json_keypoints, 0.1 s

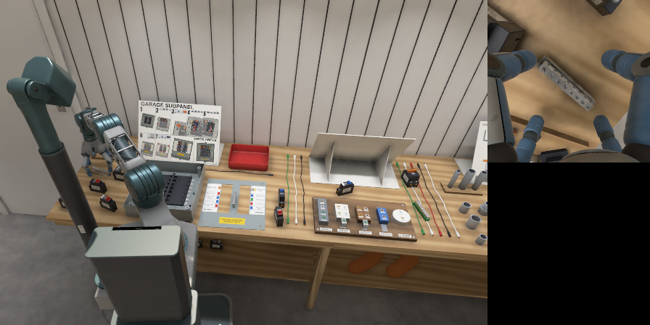R 598 408 847, -5 2 -100, 42 91 0, 108, tips 0 -63 157, 63 0 158, 0 64 158, -63 0 158. Base. Camera -675 -241 1939, 76 -3 -65, -3 -100 1
{"arm": {"points": [603.7, 405.9, 967.1, 570.8, 350.4, 847.5, 624.8, 466.0, 847.0], "thumb": [0.0, -63.0, 157.4], "index": [63.4, 0.0, 157.6], "middle": [0.0, 63.5, 157.6], "ring": [-63.3, 0.0, 157.6]}, "base": [0.0, 0.0, 0.000]}

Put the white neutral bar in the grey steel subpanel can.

{"arm": {"points": [604.3, 406.4, 953.9, 571.6, 351.0, 834.1, 625.8, 466.9, 834.0], "thumb": [0.0, -63.2, 157.4], "index": [63.8, 0.0, 157.6], "middle": [0.0, 63.9, 157.6], "ring": [-63.9, 0.0, 157.6]}}
